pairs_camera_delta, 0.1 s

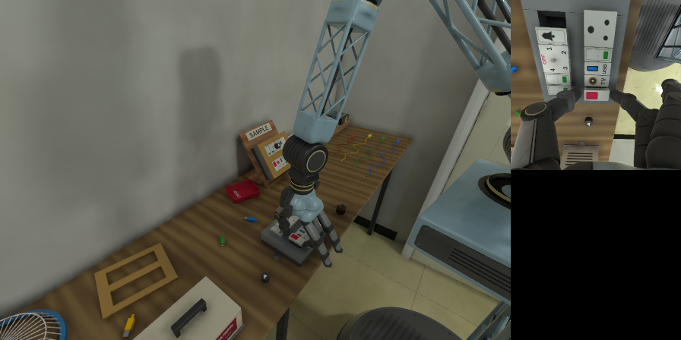R 124 197 732, 2 85 53, 75 33 -57, 50, tips 0 -38 176, 30 115 165, 0 36 178, -30 114 166. Camera 1431, -2 -85 -53

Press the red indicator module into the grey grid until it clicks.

position x=+0 y=-11 z=-7 grip=-7 thumb thumb_x=+0 thumb_y=+4 thumb_z=+0 index index_x=+0 index_y=+10 index_z=-8 middle middle_x=+0 middle_y=-5 middle_z=+0 ring ring_x=+0 ring_y=+11 ring_z=-8
